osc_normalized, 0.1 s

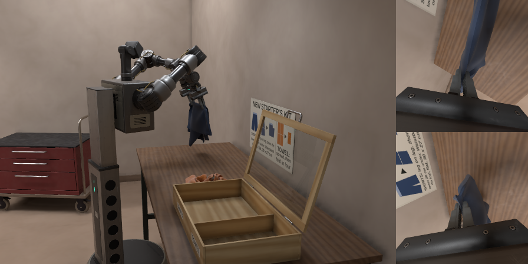R 566 -22 373, 37 -7 -93, -91 17 -37, 5. L 601 165 372, 36 -7 -93, -91 17 -37, 7. Base. Camera -738 -1956 717, 53 82 -22, 84 -55 -1

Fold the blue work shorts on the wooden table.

[-0.038, -0.067, -0.063, -0.001, 0.008, -0.022, 0.88, -0.027, -0.076, -0.064, 0.004, -0.009, -0.030, 0.92, 0.000, 0.000, 0.000]
